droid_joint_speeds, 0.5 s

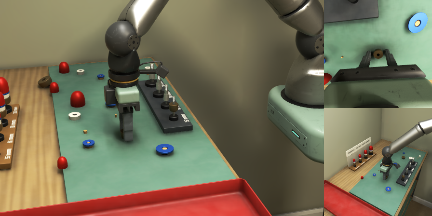R joints 15 39 32 100 -27 49 30, 564 85 888, 0 0 -100, 0 100 0, 42. Torso joints 496. Camera 738 1160 1435, -22 -89 -41, -97 24 -1

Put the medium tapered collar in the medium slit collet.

[0.00, 0.00, 0.00, 0.00, 0.00, 0.00, 0.00, 1.00, 0.000]
